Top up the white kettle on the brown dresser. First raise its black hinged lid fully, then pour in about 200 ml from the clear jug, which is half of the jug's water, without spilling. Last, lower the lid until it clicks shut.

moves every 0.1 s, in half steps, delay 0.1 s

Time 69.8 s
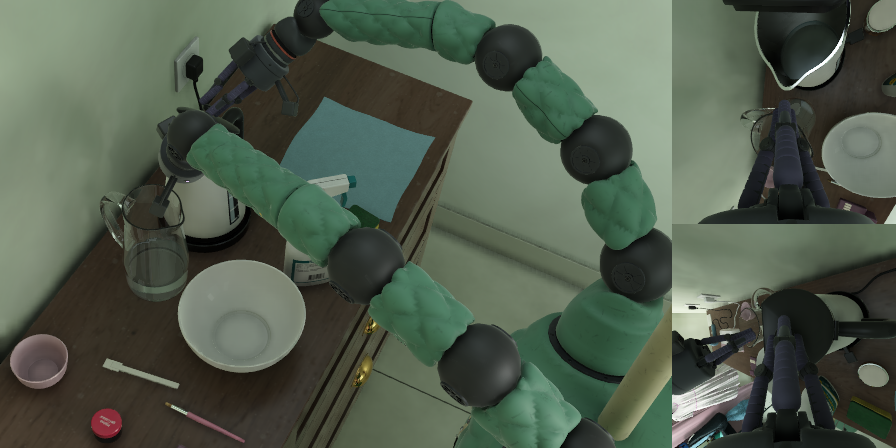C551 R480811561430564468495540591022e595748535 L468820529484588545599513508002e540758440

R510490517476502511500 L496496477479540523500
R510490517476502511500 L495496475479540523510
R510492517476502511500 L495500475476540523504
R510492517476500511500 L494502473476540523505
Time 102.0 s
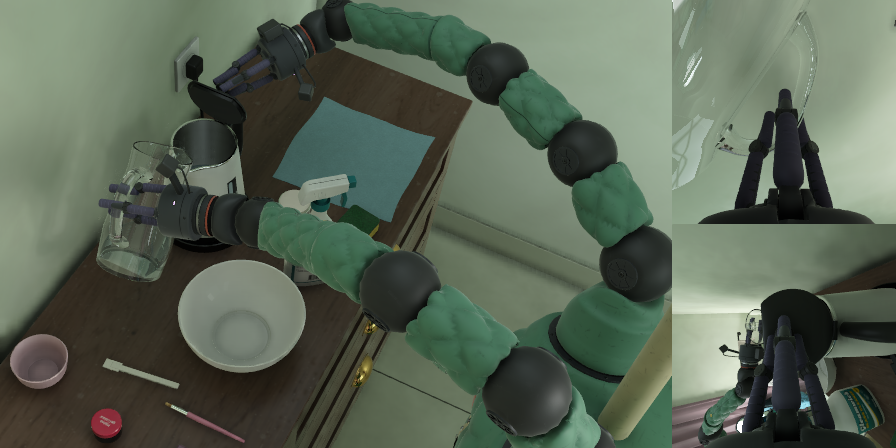C551 R484809570420530448484572567022e596765545 L445808496406521526485544412028e549748421

R493498479525500488500 L492554449543488483500e491538484
R493498479525500488500 L507560471542480485500e495542507
R494498481525500488500 L523566492541474486500
R494500481524500489500 L531568503540470489500
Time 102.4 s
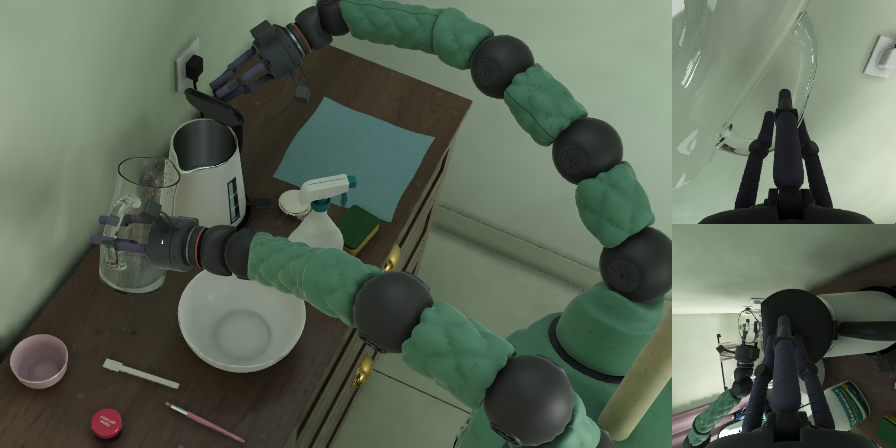C551 R483809567422542454488563577022e596758542 L444818490405523523496563423028e548753420

R494500481524500489500 L537568509540468489500
R494500481524500489500 L539568508540468489500
R494502481525500488500 L540570510540468489500
R494502481524500489500 L537570509538470490500
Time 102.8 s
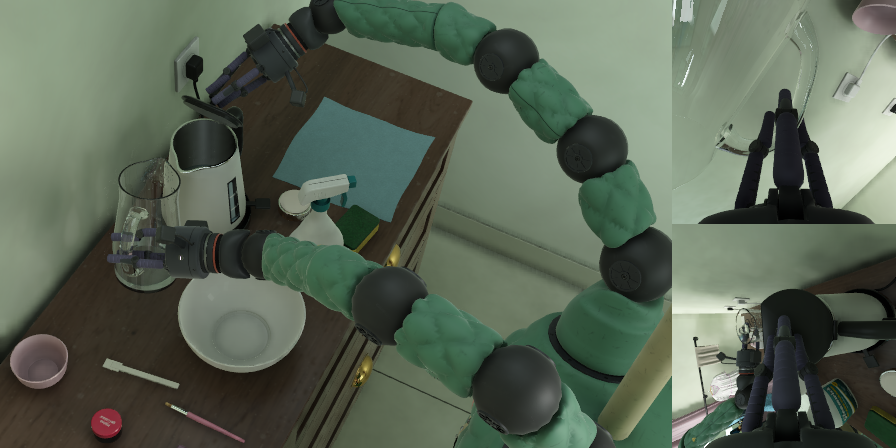C551 R482810564425553460492553585022e596753539 L450830492403524511512577437028e548761428

R494502481523500487500 L530570508533476493500
R494502481523500487500 L524568507527482494500
R494504481524500489500 L515562503
R494504481525500488500 L509554500
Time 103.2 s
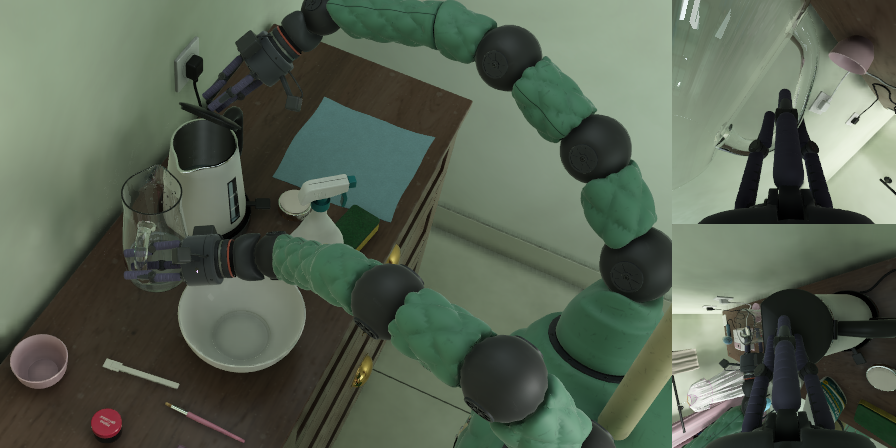C551 R480811562429563468496541591022e595748535 L453842493403526502521583449028e549770435

R494504481525500488500 L505542497
R494504481524500489500 L503532496
R495504482524498489500 L503522496
R495506482524498489500 L502514499504500500500
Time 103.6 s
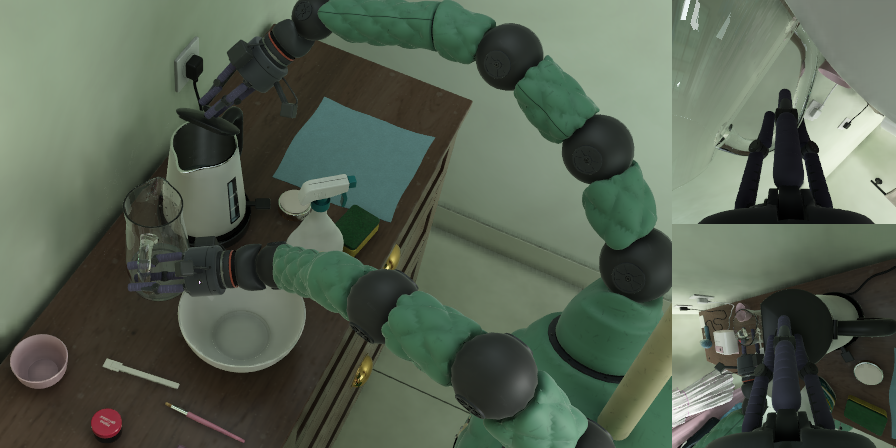C551 R479812559433571478498529596022e594745531 L454849493403526502522584450028e548775436

R495506482524498489500 L502508499
R495506482524500489500 L503508498
R496506484524500489500
R496506484524500489500
